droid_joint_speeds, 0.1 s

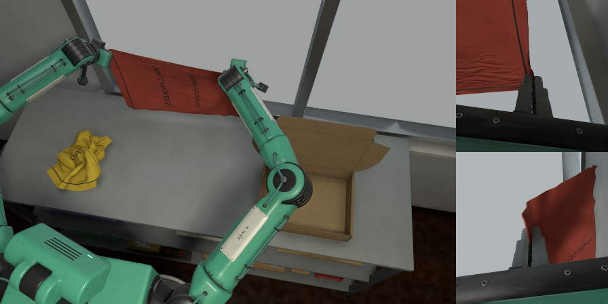R joints 115 33 -116 74 84 -51 136, 849 -256 375, 68 2 -73, -73 0 -68, 2. L joints 105 31 -96 72 73 -64 -154, 847 213 395, 67 -1 -74, 25 94 22, 2. Torso joints 711. Base. Camera 5 -367 1457, 45 8 -89, 17 -98 0

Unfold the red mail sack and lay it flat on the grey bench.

[0.00, 0.01, 0.00, 0.01, 0.00, 0.00, -0.01, 1.00, 0.00, 0.00, 0.00, 0.00, 0.00, 0.00, 0.00, 0.95, 0.000, 0.000, 0.000, 0.00]
